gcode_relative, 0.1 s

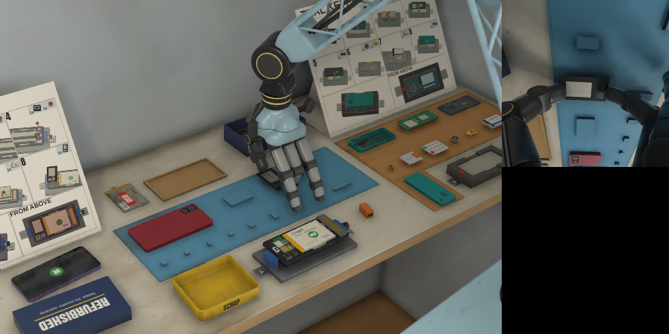R 732 -72 873, 0 0 -100, -99 11 0, 54, tips 0 -39 164, 30 113 166, 0 38 167, -30 112 167. Camera -302 940 1872, 61 -56 -56, -67 -74 1

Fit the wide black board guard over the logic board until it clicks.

G91 G1 X-0.4 Y0.6 Z4.0 A0.0 B0.0 C0.0 S50.9
